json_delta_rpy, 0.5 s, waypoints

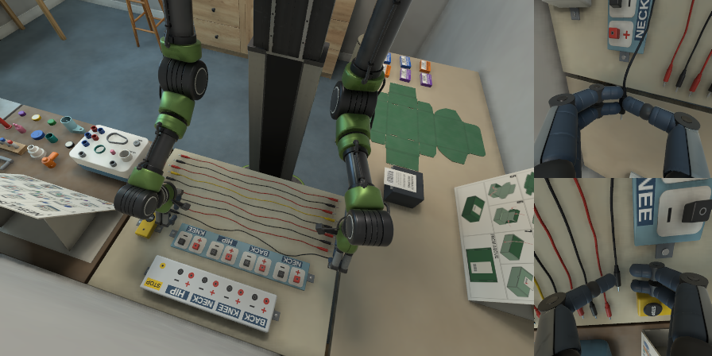R 419 -224 24, 0 0 -100, 100 -1 0, 17, tips 0 -17 129, 12 17 130, -12 17 130. L 443 300 112, 35 1 -94, -94 1 -35, 0, tips 0 8 126, 12 -9 130, -12 -9 130. Base. Camera 664 124 810, -52 -10 -85, -28 96 6

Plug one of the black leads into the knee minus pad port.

{"right": {"position": {"x": -0.2, "y": 0.1, "z": 0.2}, "rotation": {"roll": 0.1, "pitch": 0.1, "yaw": 0.0}, "thumb": {"thumb_x": 0.0, "thumb_y": 0.3, "thumb_z": -0.3}, "index": {"index_x": 0.0, "index_y": 0.4, "index_z": -0.4}, "middle": {"middle_x": 0.0, "middle_y": 0.4, "middle_z": -0.4}}, "left": {"position": {"x": -1.0, "y": -0.4, "z": -1.2}, "rotation": {"roll": -0.3, "pitch": 0.2, "yaw": 0.0}, "thumb": {"thumb_x": 0.0, "thumb_y": -15.0, "thumb_z": -10.0}, "index": {"index_x": 0.0, "index_y": 17.0, "index_z": -12.0}, "middle": {"middle_x": 0.0, "middle_y": 18.0, "middle_z": -12.0}}, "base": {"forward": 0.2, "left": 0.0, "turn_left": 0.0}}
